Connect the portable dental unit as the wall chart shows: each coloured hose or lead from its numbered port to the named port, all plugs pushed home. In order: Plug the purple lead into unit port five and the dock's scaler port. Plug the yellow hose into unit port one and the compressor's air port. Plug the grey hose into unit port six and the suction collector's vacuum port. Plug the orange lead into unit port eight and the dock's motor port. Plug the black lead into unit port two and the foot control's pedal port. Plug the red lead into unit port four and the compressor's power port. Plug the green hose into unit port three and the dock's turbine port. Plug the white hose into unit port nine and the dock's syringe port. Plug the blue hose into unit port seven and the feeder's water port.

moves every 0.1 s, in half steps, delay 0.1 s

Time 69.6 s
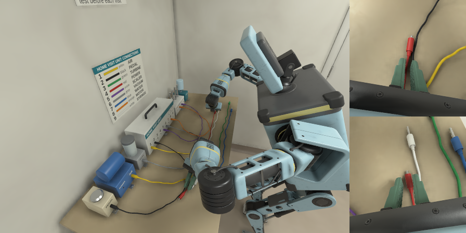C534 R565678522526576559592500460020e602598534 L500681359457577452426500567011e520610315

R501520502e495502498
R500512500 L497506497
R498512501 L487506490
R500512500 L481506479
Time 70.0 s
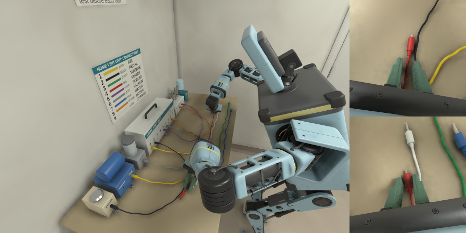C534 R566681522526576560592500460020e601599534 L499681359457576452426500567021e520610315

R500512500 L476506473
L474506472
L476506471
L476506473
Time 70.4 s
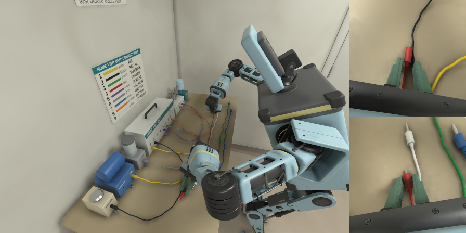C534 R566681522526576560592500460020e600600534 L495681354457577453426500567021e522609311

L484508482
R500512500499500503480 L493508492499498498479
hold
L498508494
